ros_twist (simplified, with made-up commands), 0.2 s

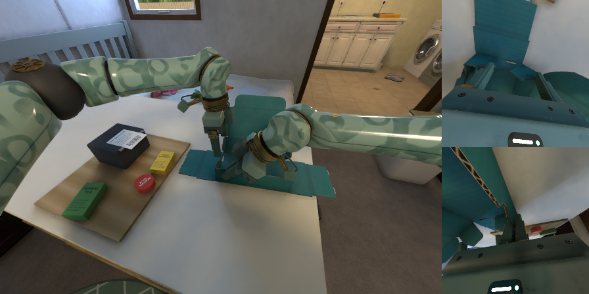R 511 59 41, -4 61 -79, -100 -3 2, 3. L 608 100 63, 0 -9 -100, 100 5 0, 87. Base. Head 14 42. Camera 240 -2 390, 71 20 -67, 25 -97 -2

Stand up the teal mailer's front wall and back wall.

right_twist: {linear: {x: 0.000, y: 0.000, z: 0.000}, angular: {x: 0.00, y: 0.00, z: 0.00}}
right_gripper: {position: 0.000}
left_twist: {linear: {x: -0.086, y: -0.004, z: 0.003}, angular: {x: -0.15, y: -0.03, z: 0.01}}
left_gripper: {position: 0.084}
cmd_vel: {linear: {x: 0.000, y: 0.000}, angular: {z: 0.00}}
head: {pan: 0.00, tilt: 0.00}
